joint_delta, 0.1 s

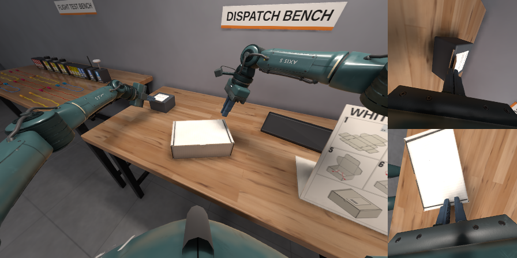R joints 107 26 -107 67 -57 79 -57, 564 -114 927, -4 29 -96, 100 8 -2, 12. L joints 82 28 -81 34 -62 40 -130, 774 248 874, 69 -45 -57, 52 -24 82, 0. Torso joints 277. Base. Head 1 40. Camera 114 2 1215, 76 2 -64, 2 -100 0

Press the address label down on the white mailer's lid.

R500500500501500500500500 L515509487516489510526499 B500500500 E500500
